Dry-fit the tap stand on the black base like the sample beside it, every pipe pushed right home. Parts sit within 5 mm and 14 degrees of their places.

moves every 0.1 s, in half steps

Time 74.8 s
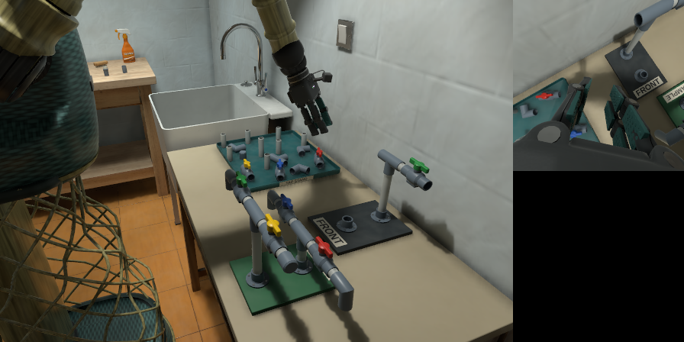C529 R545601507545589494461514409035e473449463

R432542580490472483500e442518630
R430542579491472485500e471528587
R432544578491472485500e509538539
R437546575491472485500e528550523
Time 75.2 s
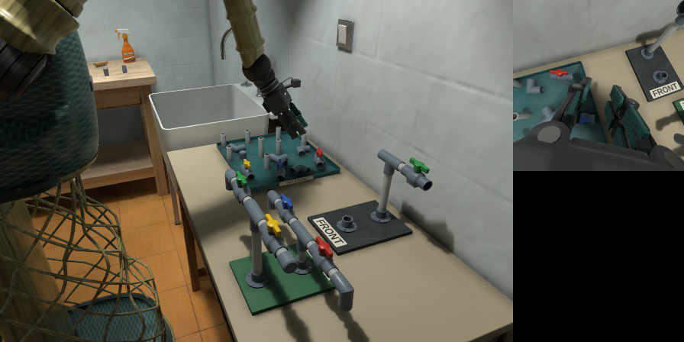C529 R530610524557582498482510402035e467455483

R437550575491472485500e536560521
R435552578493472484500e540570520
R437552577493474484500e534574526
R444552566492476486500e535578523
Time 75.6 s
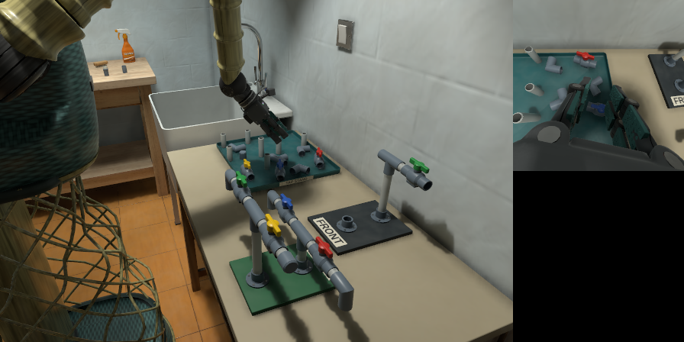C529 R518620539565576504500505400035e474469488

R455548553493478488500e541580510
R470540536497486490500e542570496
R483530522500492496500e525548499
R492516510e509522504
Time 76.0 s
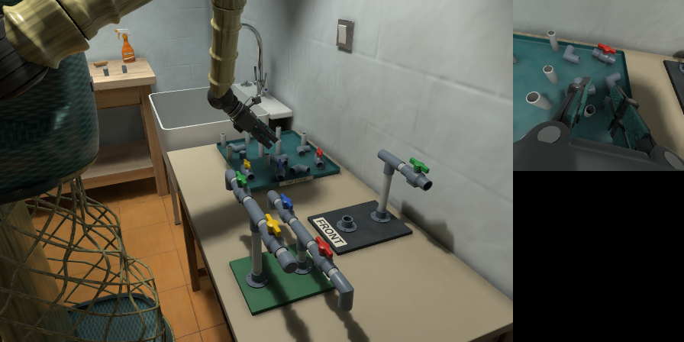C529 R510631549570571510514500401035e481483490

Re500506504
hold
R500500500500500500500
hold
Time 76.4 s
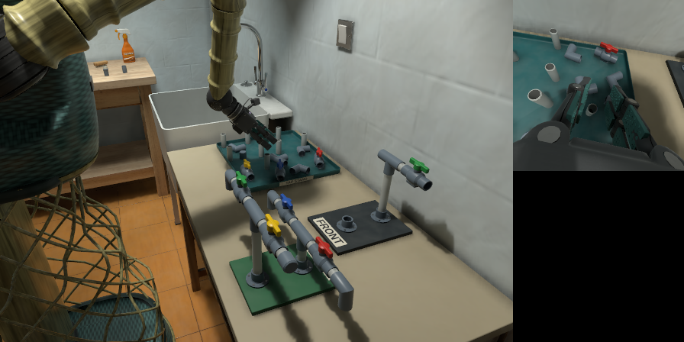C529 R509631550570571510514500401035e481484490

hold
hold
R502522499499500498500
R503544498e507542516
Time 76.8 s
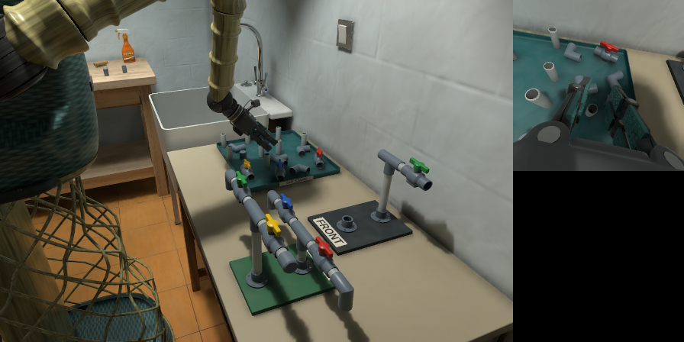C529 R510634549570571510514500401035e481485491

R502554499499500498500e513550513
R503548501e510546513
R500542500e510542508
R497534499e519540493
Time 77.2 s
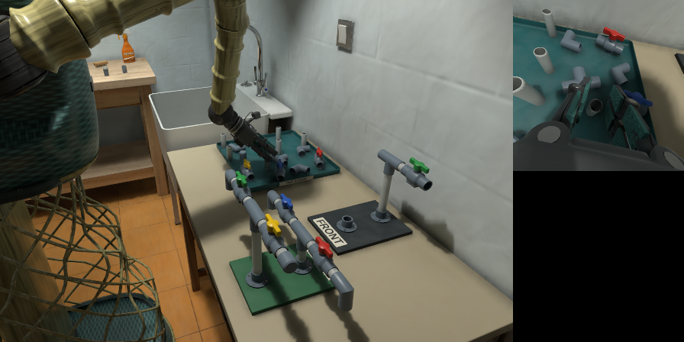C529 R510644549571570510514499401035e483495494

R500518500e520528486
R502506499
hold
R496498500500500500465
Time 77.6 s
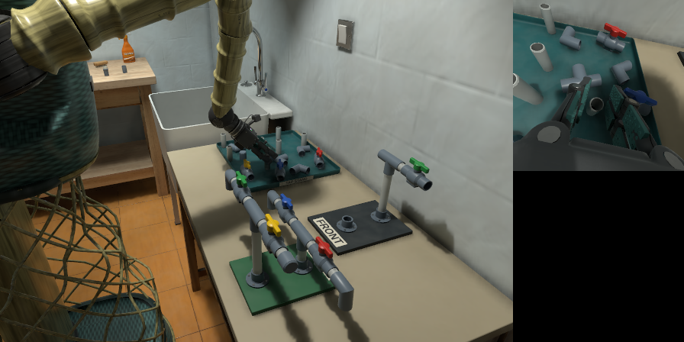C529 R510646549571570510514499401035e486499492

R498498501
hold
hold
hold
hold
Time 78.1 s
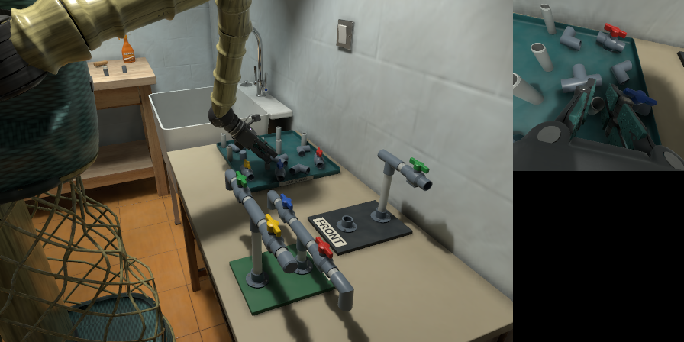C529 R510646549571570510514499401021e486498492

R500478500
R501452497
R506428487505504504500e503436459
R512418474511508510500e515430428
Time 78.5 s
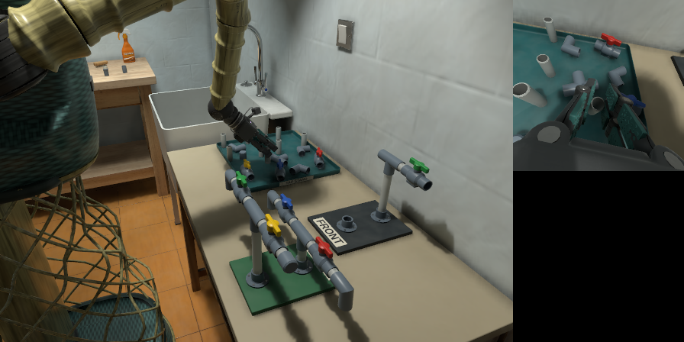C529 R510637548570571510513501401021e485490489

R525422452518512515500e528430395
R536432432523514519500e536438369
R541444417524516521500e541452350
R546454410524516521500
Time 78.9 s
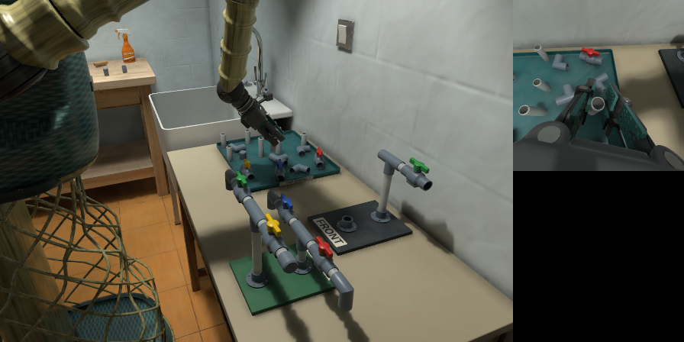C529 R516623538563576514504515401021e492477462

R550466408526516520500
R550474408527514521500
R551478407526514520500e519502333
R550482405524514521500e509508336
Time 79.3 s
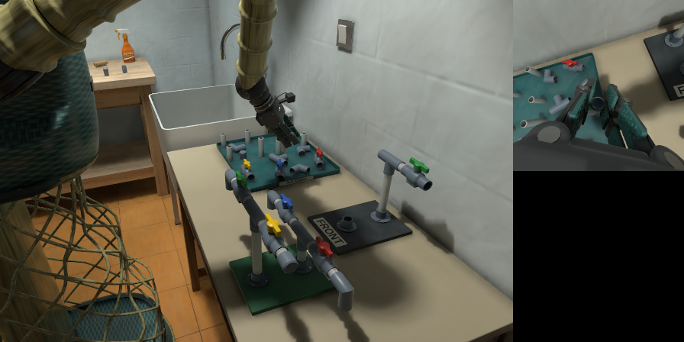C529 R528616515552582524488535407021e498474428

R552486404524516521500
R554488403524516521500
R553490405524514521500
R552492408524512521500
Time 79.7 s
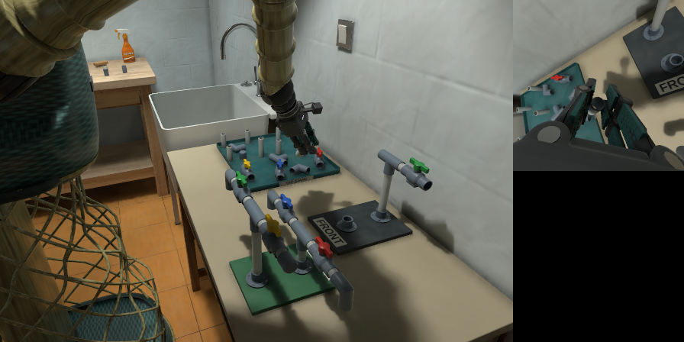C529 R539613495542584534471548417021e496476397

R554494407524514521500
R554496407524514521500
R555498409521512520500
R556500411521512520500
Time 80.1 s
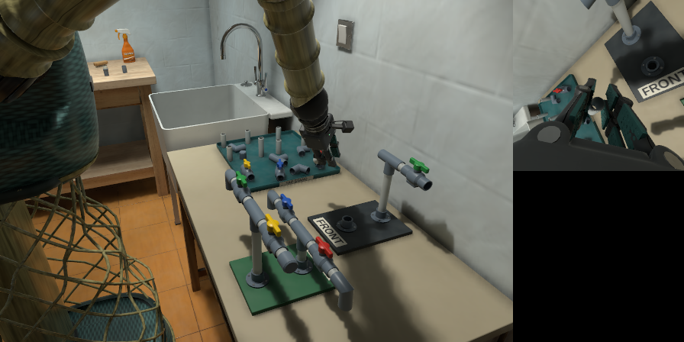C529 R550613474533583546456556430021e491472384

R558500410521512523500e491440587
R558500410521512523500e503464587
R558500410521510523500e511494561
R559504411519510524500e518520531
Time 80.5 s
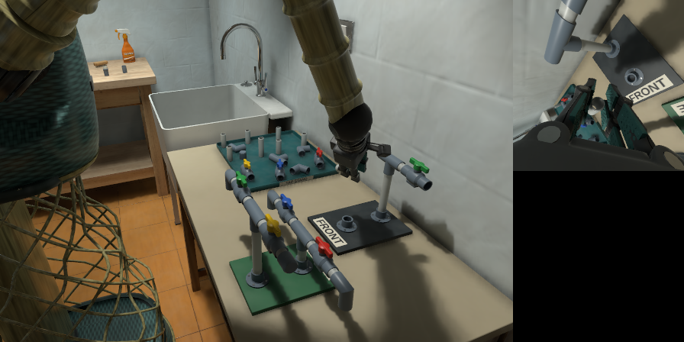C529 R563613455524579556441558443021e491465399

R560506413520510525500
R562506416520508525500
R564508415517508525500
R565508417515508526500e533574485
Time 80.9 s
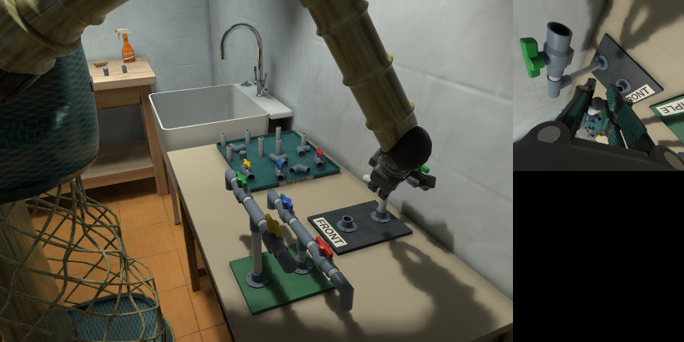C529 R575614438514575565429553454021e497475401

R568510420514508527500e534586480
R573510424514506527500
R577510433514506527500
R578510444511506526500
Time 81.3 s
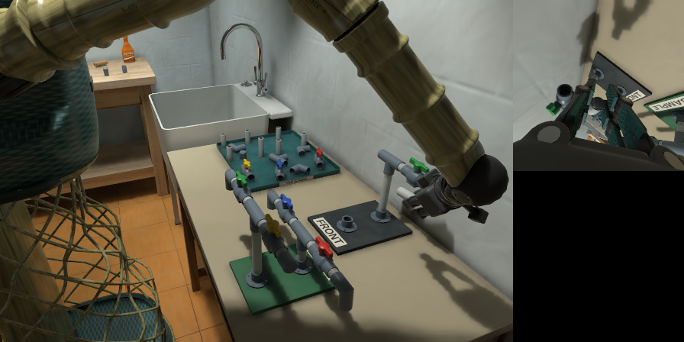C529 R592616419500568573416539463021e504496398

R578510470507506524500
R572508496508504521500
R555504514506504515500
R534502522502504508500
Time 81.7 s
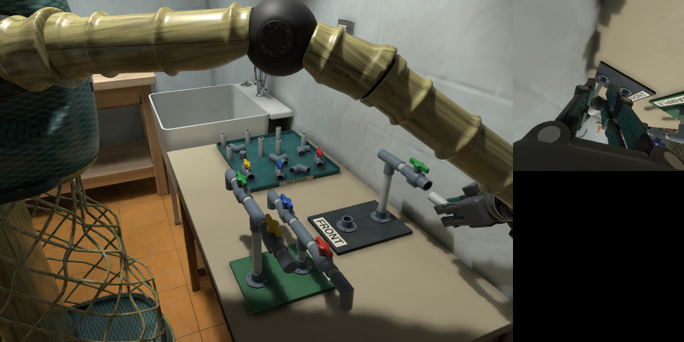C529 R607618415491564576409526467021e509524399

R518498522501502502500
hold
hold
hold
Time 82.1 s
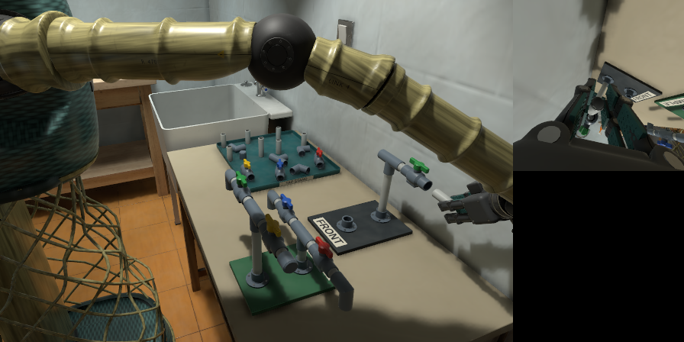C529 R609618418491564576409526468021e510528400

hold
hold
hold
hold
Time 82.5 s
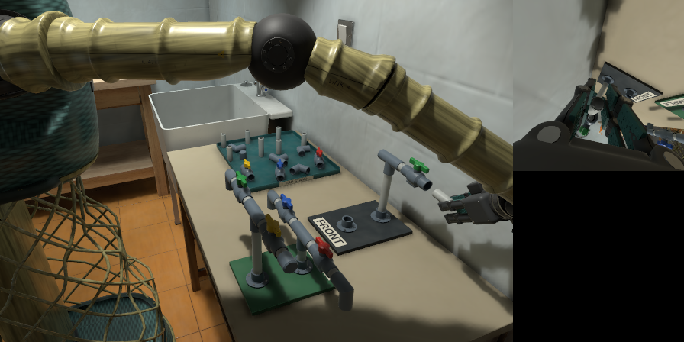C529 R610618418491564576409526468021e510528400

R493490504
R486484508500498500500
R484484512497496499500
R487488513e498472501
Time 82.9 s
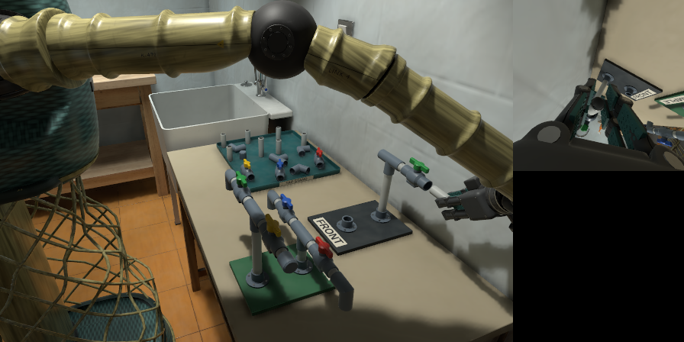C529 R608616419491564576409526467021e510522401

R491494512
R494498510
R496498512
R496498512
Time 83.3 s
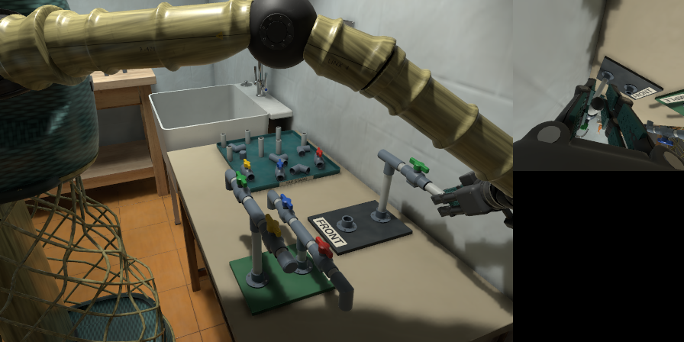C529 R606615421490565576410526466021e509519402

R496498509
hold
R498498501
hold
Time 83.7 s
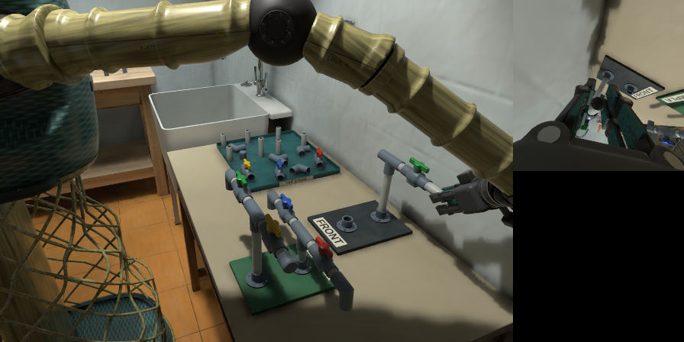C529 R606615422490565575410526466021e510518402

hold
hold
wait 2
R498496501
hold
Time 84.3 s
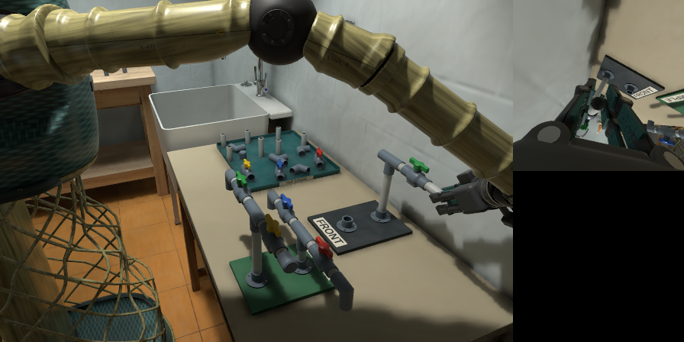C529 R606615422490565576410526466021e509518402

hold
hold
R497496507497500499500
R494492513496500498500
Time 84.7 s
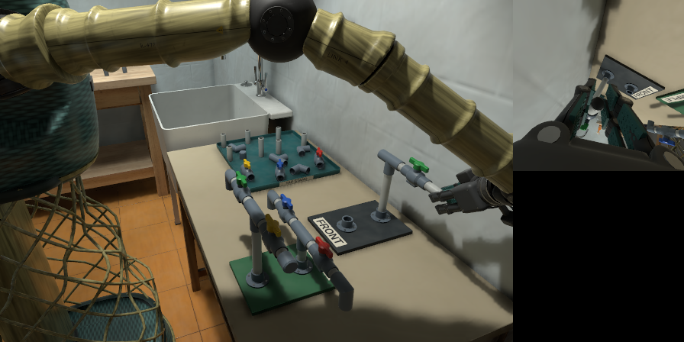C529 R606615423490565575410526466021e509517403

R492488518495500499500
R490488522495500499500
R491490524493500497500
R492490521493500497500
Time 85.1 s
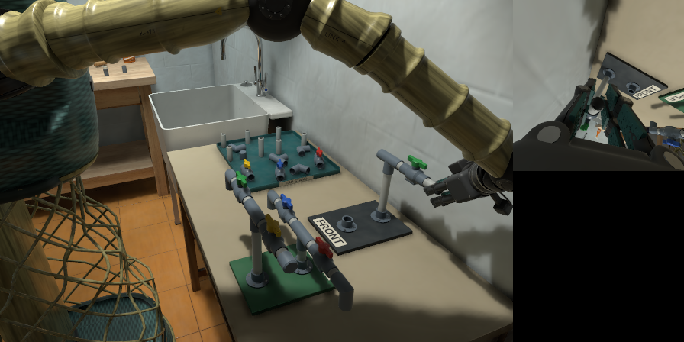C529 R604613428492569572410526465021e509510406

R493492516495500499500
R494494510
R495496508497500499500
R497498507
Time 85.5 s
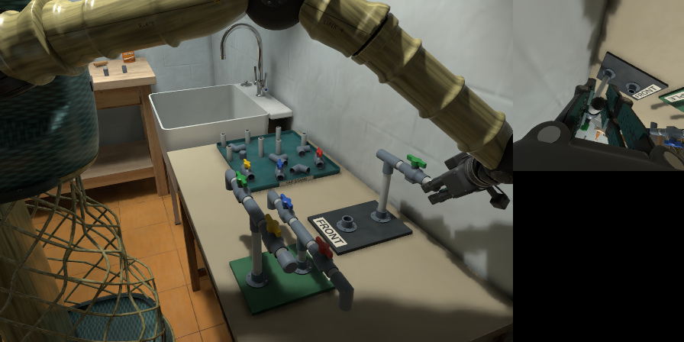C529 R603612429492571570410526465021e508506409

hold
hold
hold
R499500505
R498504504504500502500
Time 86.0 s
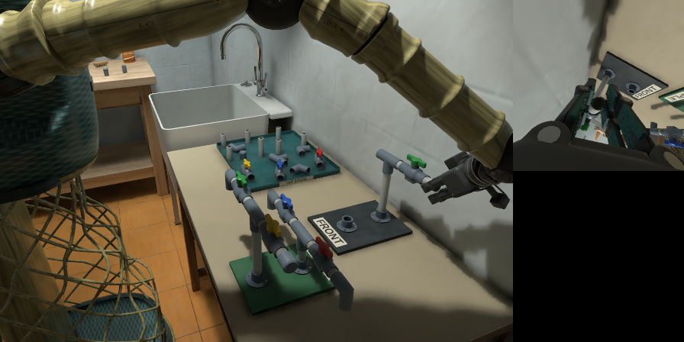C529 R603612429492570571410525464021e508506409

R499508503508500502500
R500510500511500503500
R500508500509500504500
R500506500507500503515
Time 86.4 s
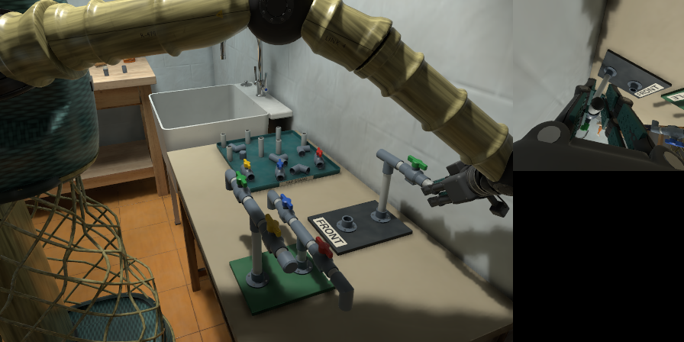C529 R604614429490566575409525466021e509511407

R498504501505500501500
R499502498
hold
R499500498
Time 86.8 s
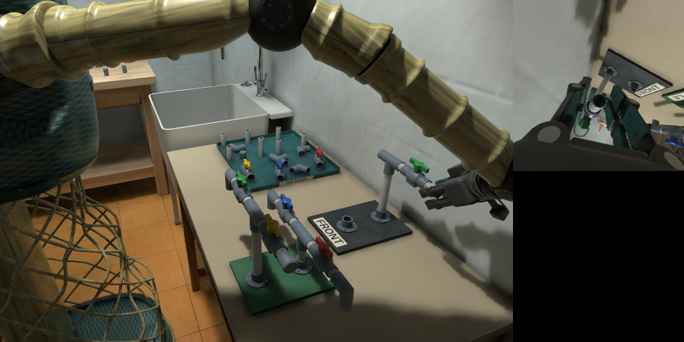C529 R604614428490564576409526467036e509513405

hold
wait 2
R499498503
R500498504
hold
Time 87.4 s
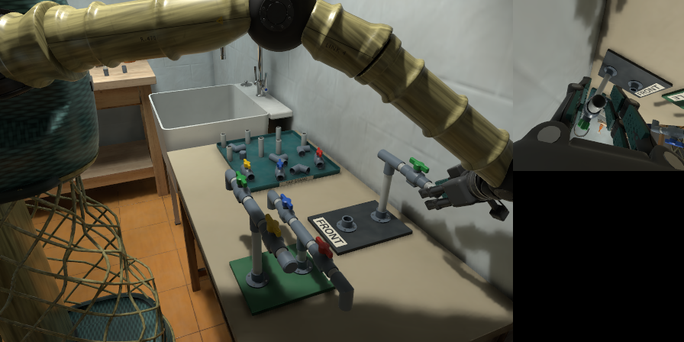C529 R604615428490564576409526467036e509513405

hold
hold
R499478491
R500454484
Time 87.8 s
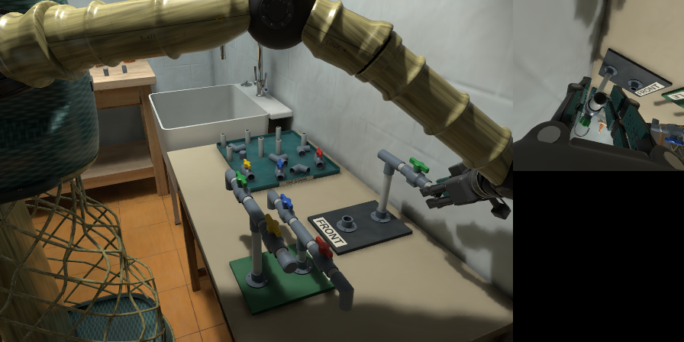C529 R604612427490564576409526467036e509512405

R494432490498498497500e487442489
R482422506496494493500
R463422531490490487500
R444432554484488481500
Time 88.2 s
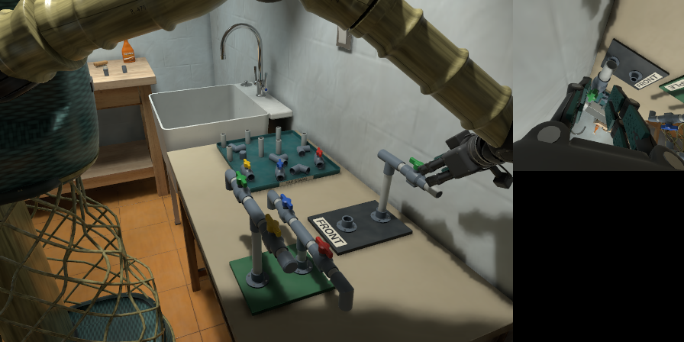C529 R599597430492568573413530461036e505495406

R430448570483488480500e455366550
R423466574483488480500e454382551
R424482576483486480500e452398556
R426490579482486481500e454412563
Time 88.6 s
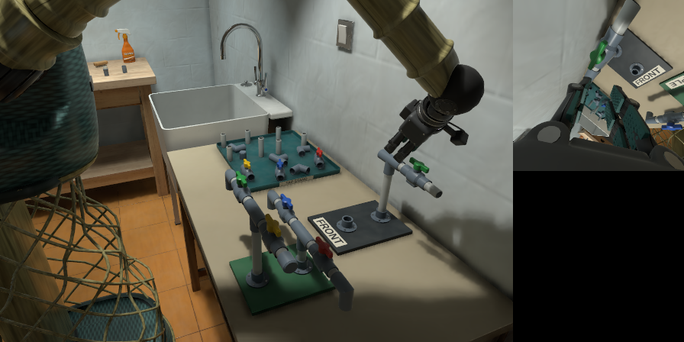C529 R583591446497577563422538450036e495469417

R425496582482486481500e454424563
R425498584483486480500e454432563
R424500583483486480500e454438560
R424504580483486480500e455446557
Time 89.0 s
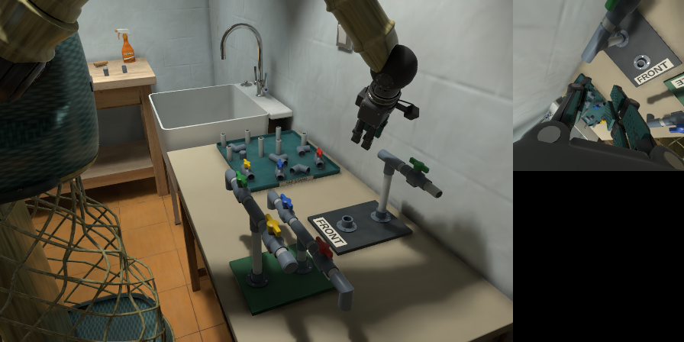C529 R569590462503584554433542439036e485454429

R426510579483486480500e457454556
R427512581484486481500e460460554
R425512582484488481500e461464549
R425514582483488480500e464470545
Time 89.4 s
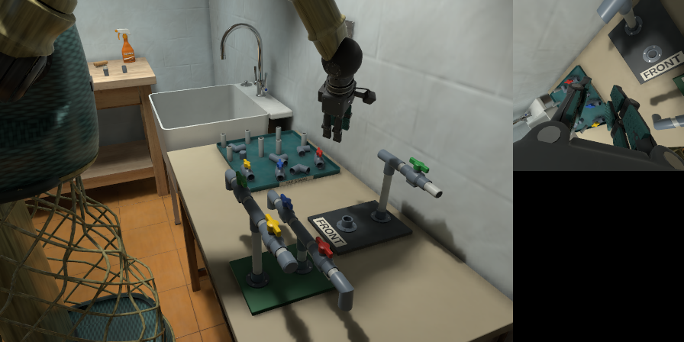C529 R551593481513589543447543427036e476445440

R425514582483486480500e467476543
R427516581483486480500
R429518580483488480500
R427520581486488480500
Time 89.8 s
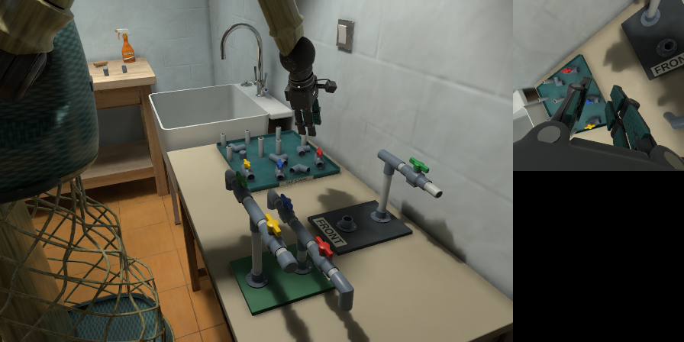C529 R536597499523591533461540417036e470440449

R427522581486486480500
R428524578483486480500
R428524578483488480500e495514547
R428524582486488480500e490516564
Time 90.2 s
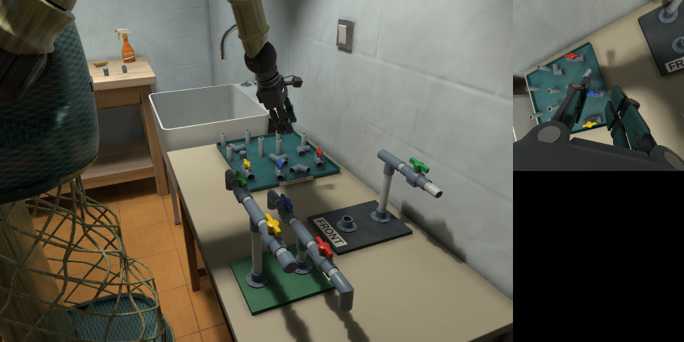C529 R520602516535590525475534409036e469442456

R430526581486486480500e482518583
R429528580485486479500e469520600
R428530578483488480500e457524612
R429530580483488480500e460530605
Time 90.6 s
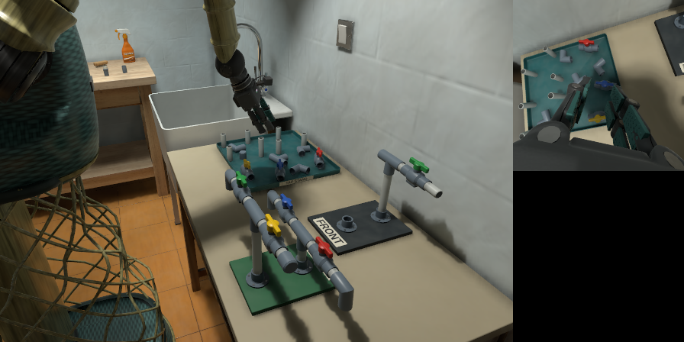C529 R507607531545587519488527405036e462446478

R430532581485486479500e486542578
R430536579486486480500e512556556
R433538575486486480500e529570545
R433538575485486479500e536582544
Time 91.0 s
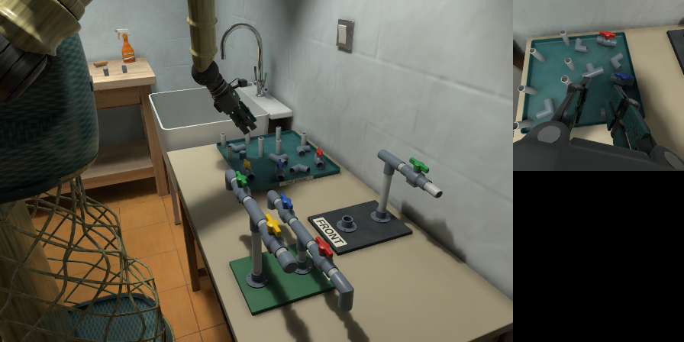C529 R492614548556582514500517401036e462457492

R429542577485488479500e538596547
R433544575486488480500e535602547
R445548563487488482500e531608544
R456548552491490485500e529604536
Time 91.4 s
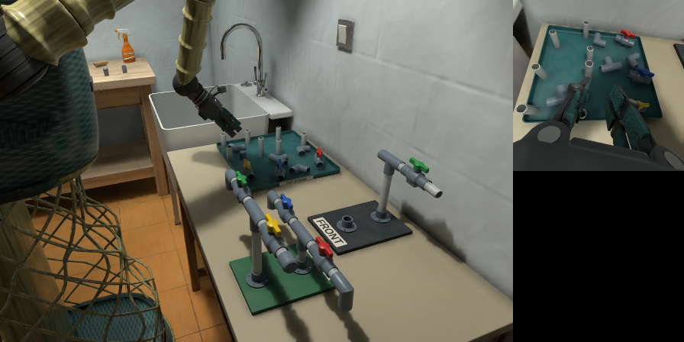C529 R477625564567573510512503401036e469479502

R471542534494494490500e530588519
R483530519496496493500e532566502
R492516507e520538498
hold
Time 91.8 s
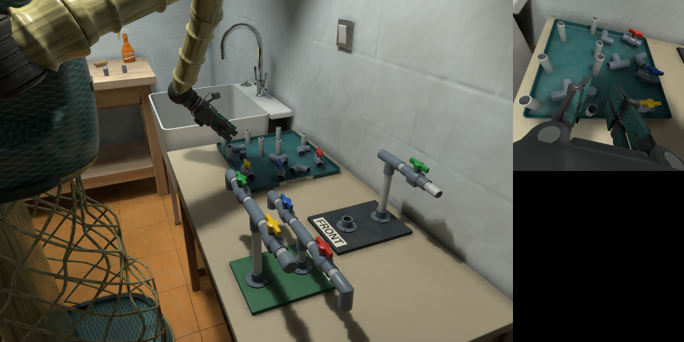C529 R474631568570571509514499401036e474494505

hold
R500500500
hold
hold
